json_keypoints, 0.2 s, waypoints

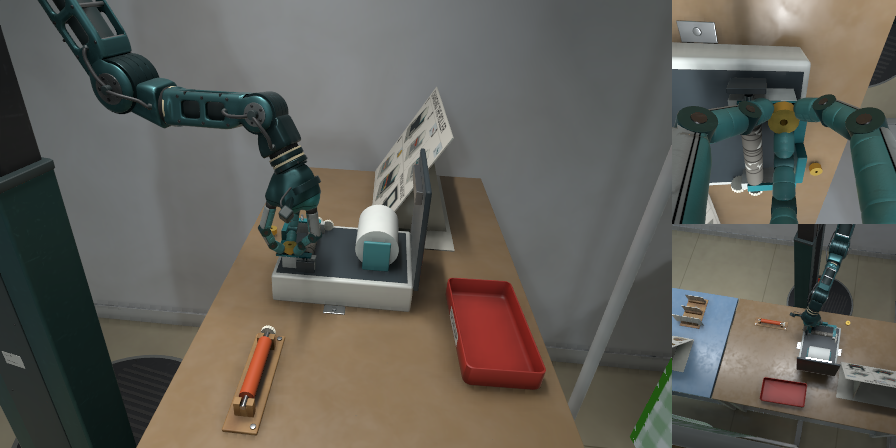R 66 -472 889, 2 10 -99, 26 96 10, 20, tips 0 -18 151, 16 9 152, -16 9 152. Base. Camera -606 -765 1353, 83 25 -50, 30 -95 2
{"arm": {"points": [63.7, -483.8, 1007.9, 61.1, -491.1, 886.5, 71.7, -452.7, 890.6], "thumb": [0.0, -18.5, 151.4], "index": [15.7, 9.1, 151.5], "middle": [-15.8, 9.1, 151.6]}, "base": [0.0, 0.0, 0.000]}

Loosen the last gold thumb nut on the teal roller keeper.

{"arm": {"points": [63.3, -483.8, 1008.5, 62.9, -484.0, 887.8, 69.8, -459.9, 890.4], "thumb": [0.0, -16.0, 150.4], "index": [13.2, 6.6, 150.0], "middle": [-12.8, 6.6, 150.1]}, "base": [-0.1, 0.0, 0.000]}
